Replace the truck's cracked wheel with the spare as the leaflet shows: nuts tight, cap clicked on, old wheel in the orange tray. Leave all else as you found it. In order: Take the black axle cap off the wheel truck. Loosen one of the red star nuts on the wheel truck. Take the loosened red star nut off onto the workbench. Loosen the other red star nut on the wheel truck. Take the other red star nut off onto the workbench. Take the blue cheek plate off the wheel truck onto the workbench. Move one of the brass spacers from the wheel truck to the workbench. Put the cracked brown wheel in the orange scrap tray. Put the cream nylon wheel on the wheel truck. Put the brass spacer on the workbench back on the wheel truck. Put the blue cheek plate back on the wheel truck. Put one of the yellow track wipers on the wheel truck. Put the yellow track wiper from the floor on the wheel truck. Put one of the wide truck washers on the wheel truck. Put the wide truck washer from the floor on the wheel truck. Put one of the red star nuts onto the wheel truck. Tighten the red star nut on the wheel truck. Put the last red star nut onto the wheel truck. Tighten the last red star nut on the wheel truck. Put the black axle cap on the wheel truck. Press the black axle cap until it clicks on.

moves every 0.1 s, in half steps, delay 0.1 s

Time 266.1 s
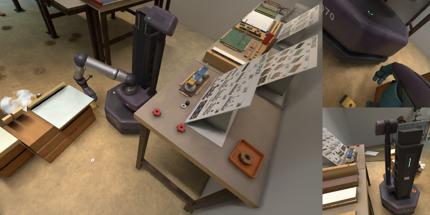C552 R384811499500600500582500443047t515516624i523578626m506577625r490540566l479539559e392685479

hold
R498520500500504500500
R494540501500508500500
R492564503500512500500
R487574506500514502500
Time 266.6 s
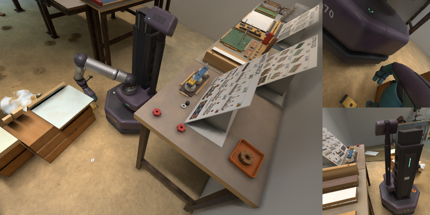C552 R384814499500600500581500441047t515516624i523578626m506577625r490540566l479539559e391688480

R487580506500514500500
R487582504500514500500
R487582504500516500500e485574530
R487580504500516502500
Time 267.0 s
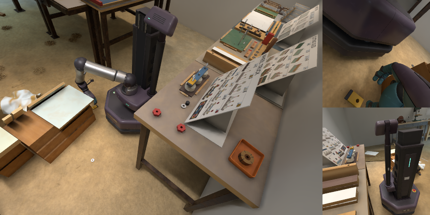C552 R382827500501600500576500435047t515516624i523578626m506577625r490540566l479539559e388700483

R489568504500514502500
R492554503500510502500
R496532501
hold
